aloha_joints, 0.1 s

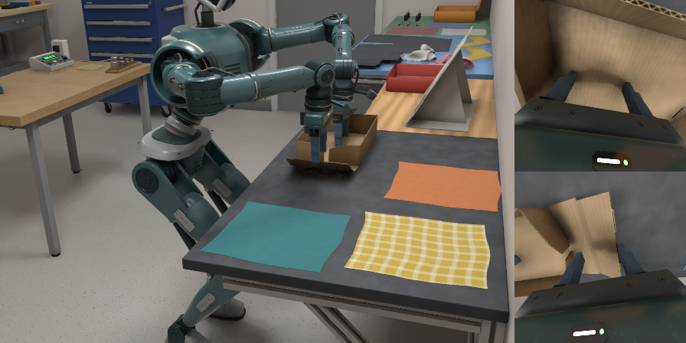R joints 96 55 -93 109 -83 88 -127, 434 -227 847, -1 6 -100, 3 -100 -6, 61. L joints 100 24 -107 102 97 -75 77, 425 59 795, 0 0 -100, 1 -100 0, 85. Torso joints 255. Base. Camera 809 -1572 1358, -35 86 -37, 93 36 -4
[1.752, 0.414, -1.874, 1.783, 1.694, -1.314, 1.341, 0.77, 1.679, 0.953, -1.627, 1.898, -1.457, 1.538, -2.225, 0.56, 0.255, 0.000, 0.000, 0.000]

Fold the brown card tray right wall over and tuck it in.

[1.742, 0.410, -1.882, 1.776, 1.688, -1.307, 1.339, 0.77, 1.702, 0.928, -1.604, 1.891, -1.425, 1.563, -2.207, 0.55, 0.254, 0.000, 0.000, 0.000]
